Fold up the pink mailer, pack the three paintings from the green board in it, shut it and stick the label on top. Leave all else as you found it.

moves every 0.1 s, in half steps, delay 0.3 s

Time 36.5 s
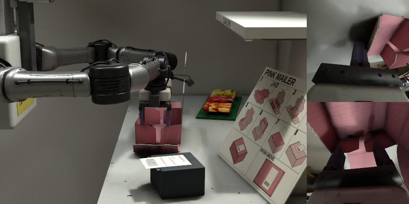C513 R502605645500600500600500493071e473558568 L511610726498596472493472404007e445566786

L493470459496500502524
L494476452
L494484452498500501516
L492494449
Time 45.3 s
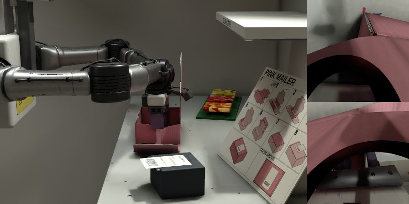C513 R504608649503600508492508401041e474557569 L508620698500600500494500400009e463563766

R500498500500500500460
R502478495496498495460
R506456484491496491460
R513464452493498484500e485464467
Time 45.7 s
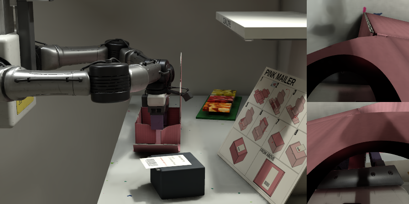C513 R504608649503600508492508401050e473557569 L508620699500600500494500400009e463563766

R522490422498500477460
R521520420499500478464
R516542442496500486500
R510554478493500494500
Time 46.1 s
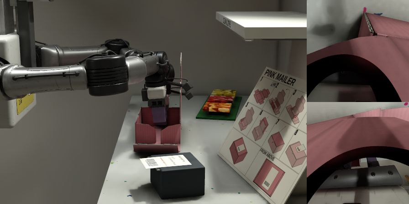C513 R507601642512599504494505400031e472552566 L508620699500600500494500400009e463564766

R504554505491502500500
R502534539
R505514568
R504502582e526498572
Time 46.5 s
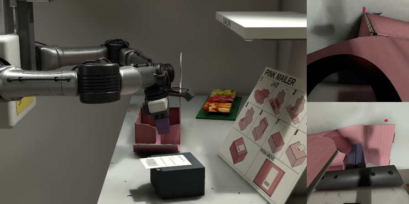C513 R510610632521598501494502400000e468555556 L508620698500600500494500400009e463564766

R504500582e523494575
R505498573
R503496565
R501476537
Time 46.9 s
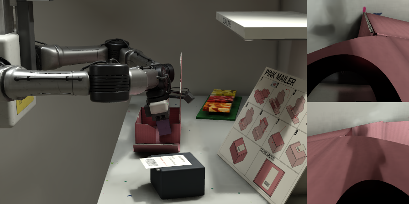C513 R511613648520598499493500400000e474557572 L508620699500600500494500400009e463563766

R497456508
R493442470500500504500
R486444440501500511500
R482462418502500514500e477482420
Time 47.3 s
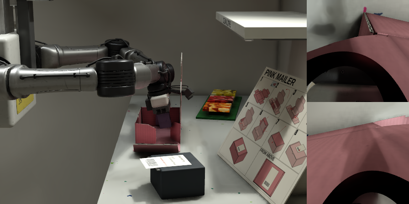C513 R511608657520598499493500400000e476555580 L508620699500600500494500400009e463563766

R482484407504500514500e472490414
R482498403503500512500
R482502403503500512500
R482504403503500512500
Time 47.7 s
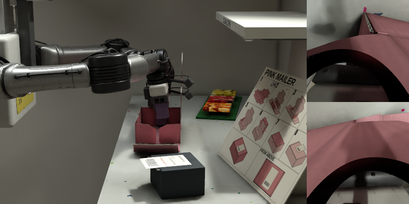C513 R508600643513599500493501400000e473551570 L508620699500600500494500400009e463563766

R482506403503500512500
R484516406504500509500
R487528414505500506500e454516433
R489542428504500505500
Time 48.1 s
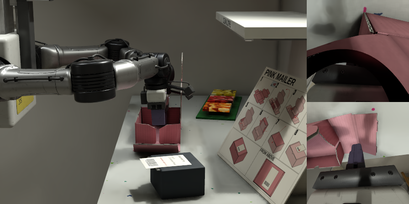C513 R504601620504600503493504400000e463553547 L508620699500600500494500400009e463563766

R495556445505500502500
R497570470507500501500
R499574494506500499500
R499552503
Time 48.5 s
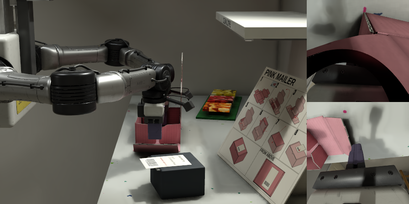C513 R502607605501600507493507400000e456556536 L508620699500600500494500400009e463563766

R499520503502500499500
hold
hold
R502500528511500499500 L498506501
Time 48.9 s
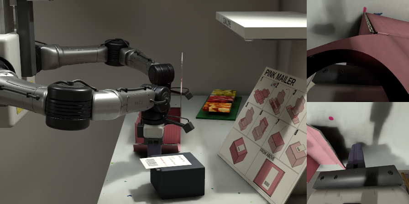C513 R502620603501599511493511401000e453564533 L508620699500600500494500400009e463563766

R504496551522500499500 L497510503500502500500
R503480556522500499500e509502511 L497512503
R503460549517500499512e513484514
R502448552513500499500e518480520
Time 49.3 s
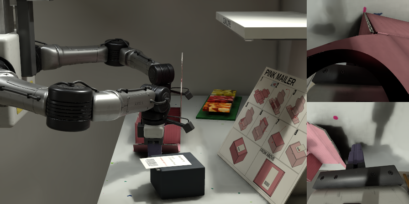C513 R502620607501599516493516402000e453565533 L508620699500600500494500400009e463563766

R501446555511500499526
R502446548509500500500
R502458539506500499530
R502464539506500499500
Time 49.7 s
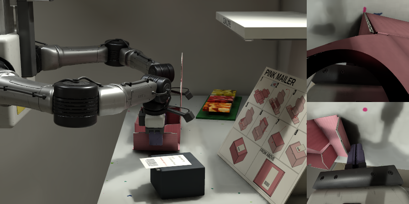C513 R503611618502596527493527404006e456563537 L508620699500600500493500400009e463563767

R502468543504500500526
R502474548
R502482552502500499518
R503494554
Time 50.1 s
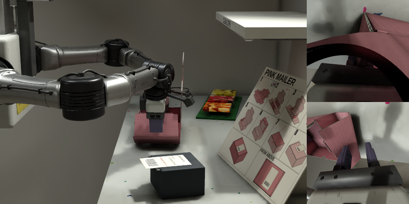C513 R504601628502595532494532406046e461560543 L508620699500600499494499400009e463564767

R501504555500500500504e523492540
R501516559
R502520558
R500516539
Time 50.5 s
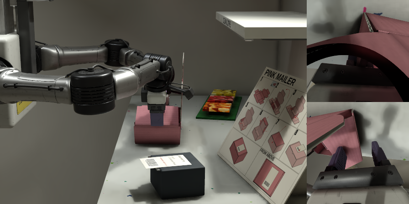C513 R504599640502595533494533406066e466558552 L508620699500600499493499400009e463564767

hold
hold
hold
hold
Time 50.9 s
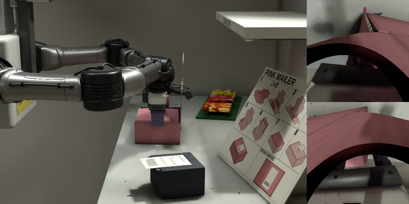C513 R505602648502595532494533406066e470559558 L508620699500600500493500400009e463564766

hold
hold
R496502500
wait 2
R498502501
hold
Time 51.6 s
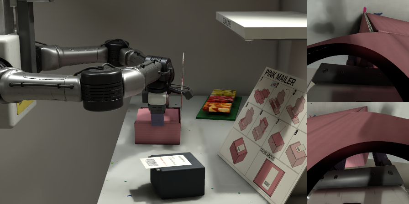C513 R505602648502594533494533406067e470559558 L508620699500600500493500400009e463564767

R499512507
R499530516
R499542518496500500497
R499542507489500501500
R497536499481500502490
R499530492472500502500
